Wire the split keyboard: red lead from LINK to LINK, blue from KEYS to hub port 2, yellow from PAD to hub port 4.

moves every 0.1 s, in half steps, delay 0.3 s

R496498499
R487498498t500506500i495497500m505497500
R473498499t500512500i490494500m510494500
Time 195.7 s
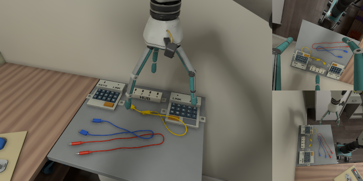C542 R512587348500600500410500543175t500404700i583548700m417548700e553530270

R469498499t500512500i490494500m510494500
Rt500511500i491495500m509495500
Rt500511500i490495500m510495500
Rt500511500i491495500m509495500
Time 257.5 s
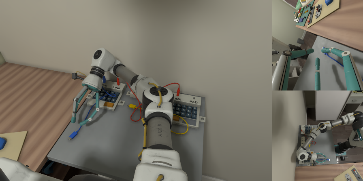C542 R435654375467552421521586547029t500479700i519510700m482510699e513614360

hold
hold
R492500491
R487504482
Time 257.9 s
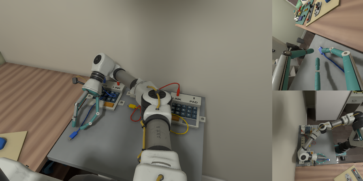C542 R435658374467551421519586548029t500479700i519510700m482510699e512616359

R484514476
R484524478500498498500
R487528484
R490524492
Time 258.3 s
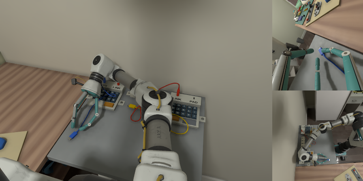C542 R433659372467552421519586548029t500479700i519510700m482510699e513617359

R495516495
hold
hold
Ri500503500
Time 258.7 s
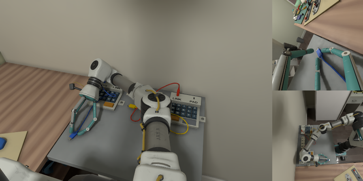C542 R432663370469552420519586548029t500479700i519510700m482510699e512619359

R497502496m499503501
Ri500504500
hold
Rt500505500i496500501m504500501
Ri491497497m509497497
Rt500505500m508497497
Rt500504500i497500499m503500499
Ri496501500m504501500
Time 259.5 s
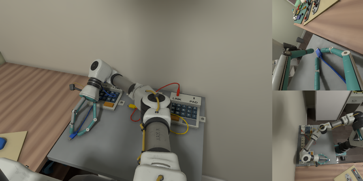C542 R432664370468552420519586548027t500480700i518508699m482508699e512620359

Ri497501500m505501499
hold
hold
hold
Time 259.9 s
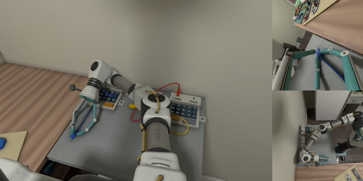C542 R432664370468552420519586548017t500486700i514507698m486507698e512620358

hold
hold
R498500498
hold
R500502498
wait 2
R498494498
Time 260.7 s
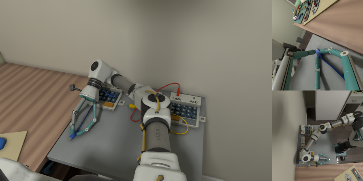C542 R432664370468552420519586548016t500487700i514507698m487507698e512620358

R498488498
R498480498
R498474498m504499499
R498478498i496499499m505498498
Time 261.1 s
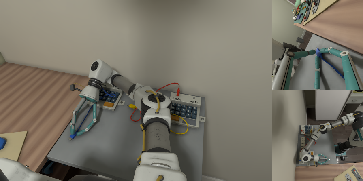C542 R432664370468552420519586548016t500487700i515506698m487506697e512620358

Rm506498498
hold
hold
Ri489496500m512493498
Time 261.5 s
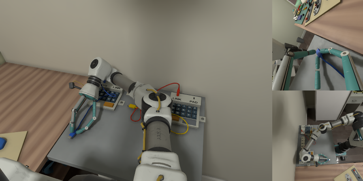C542 R432661370468552420519586548017t500487700i515507699m487507698e513618359

Ri483492494m516491493
Rm515493494
Ri483494492m513499495
Ri484497494m512504497
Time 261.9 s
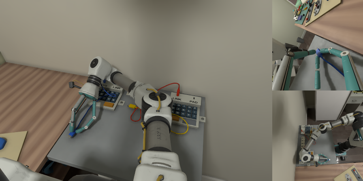C542 R432660370468552420519586548016t500487700i516507700m489506697e513618359

Ri484497494m512505497
hold
hold
hold
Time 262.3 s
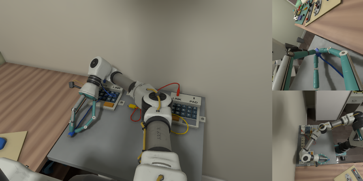C542 R432660370468552420519586548013t500487700i514503699m489500696e513618359

hold
hold
R500486498500508488500
R504474499498518476500
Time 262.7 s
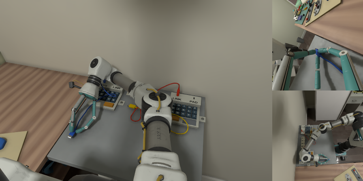C542 R432660370468552420519586548014t500487700i513501698m489507697e513618359

R511464504496530464500
R518462509492538457500
R525460516491548449500
R532460519488556443500e555446501
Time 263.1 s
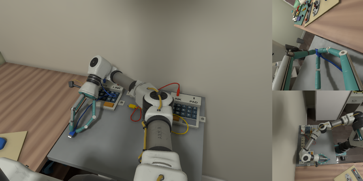C542 R432659370468553422526584547014t500487700i513500697m489508697e514617359

R536462522487560439500
R539466524485564440500
R539470526484566442500
R541472525484568444500
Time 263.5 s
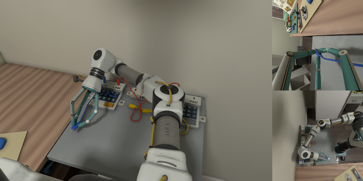C542 R436653373465559428560574531014t500487700i513500697m489509697e523609359

R543476525482570444500
R543476525483570446500
R541478527481572450500
R541480527482574452500e547448480
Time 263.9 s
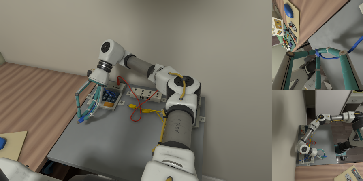C542 R443648378460567437588548495014t500487700i513499697m489509697e533600358

R544482529480576455500e545448478
R546482529478576457500
R546484529479578459500
R544484529479578461500
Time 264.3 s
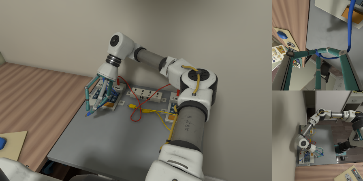C542 R451645384457573448586517453014t500487700i513499697m489509697e542591355

R546486529477580463500
R546488529478580467500
R546488531476582470500
R546490531477582472500e531458470
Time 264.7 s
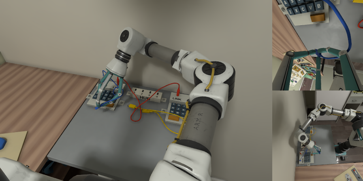C542 R459643390454579459556490418014t500487700i513499697m489509697e550582350

R546490531476582476500
R546492531476584478500
R548492532477584482500
R548494532477584484500
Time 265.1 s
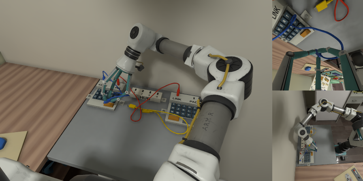C542 R467641396452583471507471405014t500487700i513499697m489509697e556576345

R548494532475586486500
R547496535476586488500
R549498536476586492500e518472475
R549500536475586494500
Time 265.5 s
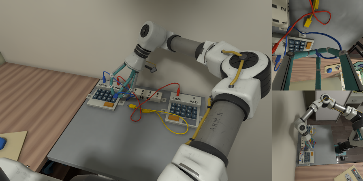C542 R476640403450585484457460419014t500487700i513499697m489509697e561569340

R553502536475586498500
R553502537476586500500
R554508541476586502500e526506477
R554512543477586506500e524514484
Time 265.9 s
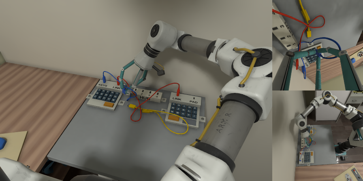C542 R485640410450587497422454458014t500487700i513499697m489509697e565564335

R555520547479580508500e523532492
R555526547481570509500e519532495
R544532543487548506500e509538507
R530534535492528503500
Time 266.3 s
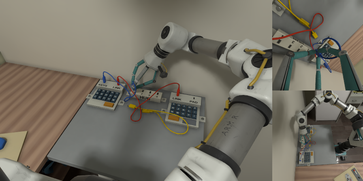C542 R495642419451587510414450510014t500487700i513499697m489509697e569563331

R516526522
R506516511
hold
hold
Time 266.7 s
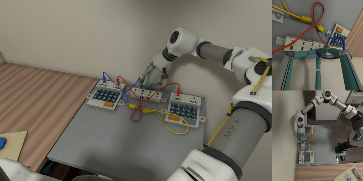C542 R504647427452586518425449542014t500487700i513499697m489509697e571569331

hold
hold
hold
hold
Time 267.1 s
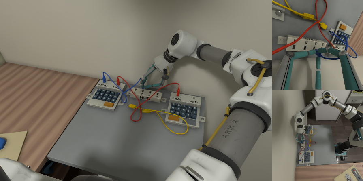C542 R505650429452586519425449543014t500487700i513499697m489509697e571570332

R496496499
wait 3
R497498496496506501500
R497498496494514503500
R497500496492520503500
R497502496490524504500e506502497
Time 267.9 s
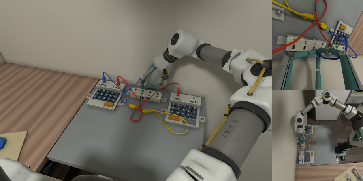C542 R505649429452586519425449543014t500487700i513499697m489509697e570570332

R497504496488526502500
R497504496490524502500e506512499
R497500496492518501500
R497500496496512503500
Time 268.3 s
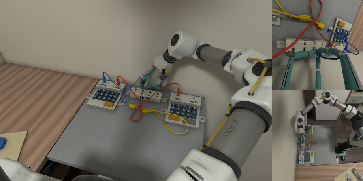C542 R505650429453586520432450554014t500487700i513499697m489509697e571569332

hold
hold
hold
R498498498502502502500
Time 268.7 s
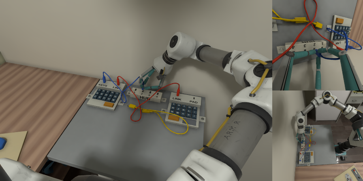C542 R505651428454586522439452563014t500487700i513499697m489509697e571570331

R497498496
R497500496502502502500
R498502498
R498504498
R498506498
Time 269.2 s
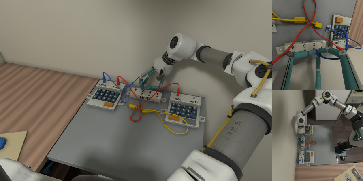C542 R504651428453585523441451563014t500487700i513499697m489509697e572570330

R498508498
R498510498
R498510498
R497512496
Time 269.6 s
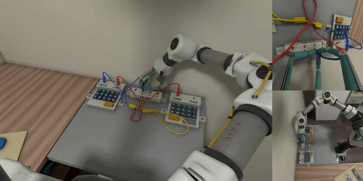C542 R505652428453585523441450563014t500487700i513499697m489509697e573571330

R499514496
R499516496
R500518498500500500500
R500518498
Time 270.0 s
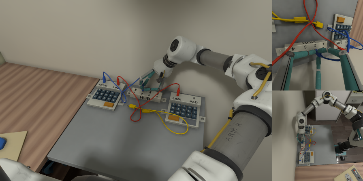C542 R505653428453585524441450563014t500487700i513499697m489510697e573571330

hold
hold
hold
R498506498
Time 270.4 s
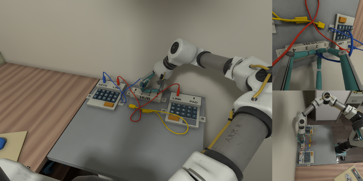C542 R505656428453585524441450563014t500487700i512498696m490512697e573573330

R498508498
R498510498
R498510498
R498510498
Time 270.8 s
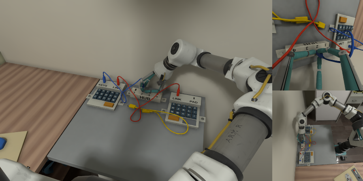C542 R505656428453585524441449563014t500487700i512498696m490512697e573573330

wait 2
R498512500t500498500
R496514501
R496514501t500496501
Rt500495502
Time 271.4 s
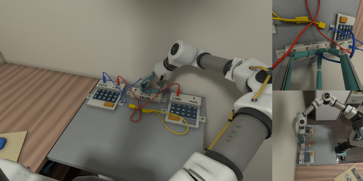C542 R505656428453585524441449563014t500488699i512498696m491513697e573574330

Rt500493503
hold
hold
R495504497t500489501i509512504m490498503
R495496495t500487501i511515505m488498503
